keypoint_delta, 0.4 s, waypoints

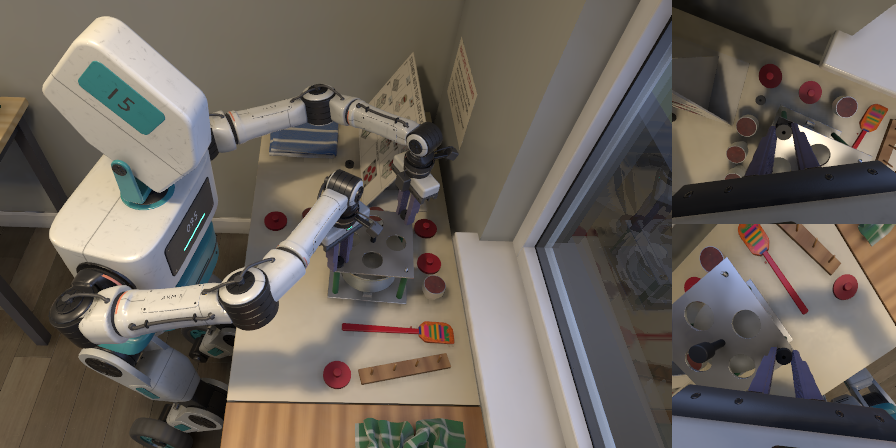R 54 1019 696, 0 100 0, -74 0 -68, 28. L 227 1020 847, -1 100 0, 48 0 -88, 28. Base. Camera 1172, 4 78 62, 100 -5 0

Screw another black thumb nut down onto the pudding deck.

R500500499485500465515500536 L501500500471499523532500476 B500500499
